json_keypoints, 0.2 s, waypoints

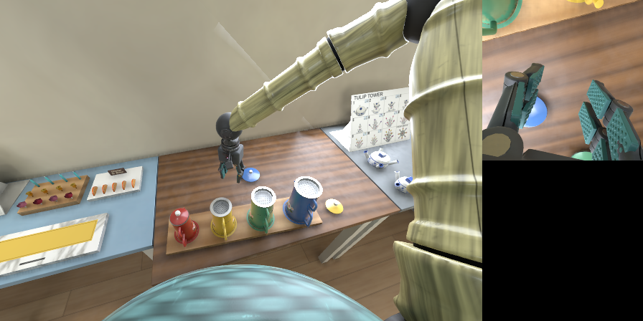R 612 19 926, 0 0 -100, 35 94 0, 56. Base. Camera 131 -3 1488, 70 -2 -71, -3 -100 0
{"arm": {"points": [612.2, 19.1, 1045.9, 598.8, -16.6, 925.9, 625.4, 54.8, 925.9]}, "base": [0.0, 0.0, 0.000]}

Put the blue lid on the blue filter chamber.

{"arm": {"points": [647.3, -13.0, 1023.6, 634.7, -49.1, 903.6, 661.4, 22.3, 903.5]}}
